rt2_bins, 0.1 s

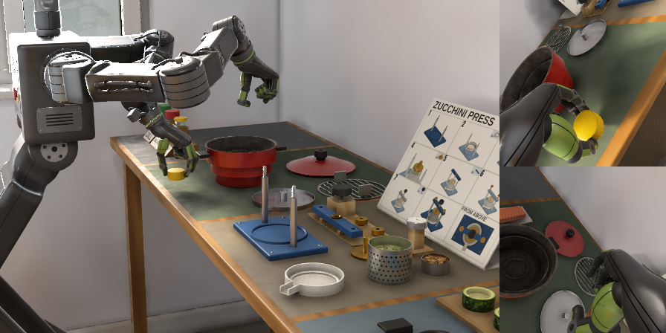R 498 -195 235, 0 1 -100, 92 38 0, 30, tips 16 16 107, 16 78 107, 6 43 75, -10 40 66, -21 39 59. L 322 -56 48, 1 0 -100, -89 45 -1, 39, tips 15 -19 124, 24 -74 125, 6 -72 125, -10 -40 61, -21 -40 56. Base. Camera -197 -1999 611, 34 90 -27, 94 -35 -1

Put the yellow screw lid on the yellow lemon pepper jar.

0 128 128 128 128 128 128 175 128 128 128 128 128 128 128 128 128 128 128 128 128 128 128 130 134 146 128 128 139 191 128 128 128 128 128 128 128 128 128 128 128 127 128 128 128 128 128 128
